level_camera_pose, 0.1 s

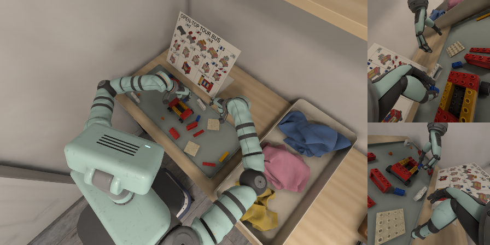R 133 799 404, 0 100 -1, -52 0 85, 74, tips 12 -4 104, 20 82 105, 6 82 105. L -31 801 472, 0 100 0, -97 0 -23, 8, tips 13 -28 104, 20 -50 105, 5 -48 105. Base. Camera 897, -4 92 39, 100 4 0
R533700351500600499448500585074t500500500i500500500m500500500 L492700368500600500403500477008t500500500i500500500m500500500 B500500500

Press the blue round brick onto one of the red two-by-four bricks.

Rm500500499 L494700360500600500403500478000t500487496i499506498m500507497
